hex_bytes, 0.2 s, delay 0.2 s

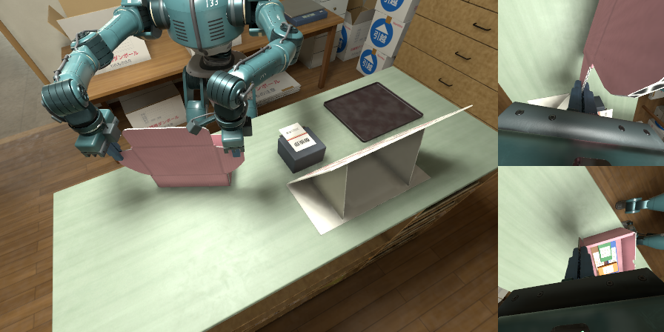R -384 504 434, 0 99 10, 6 -10 99, 2. L -63 504 431, -1 100 10, -7 -10 99, 2. Base. Camera 695, -5 80 60, 100 6 0

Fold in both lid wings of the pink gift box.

8048897FF842804A55FFF80189180D8388195BEFEE800800800
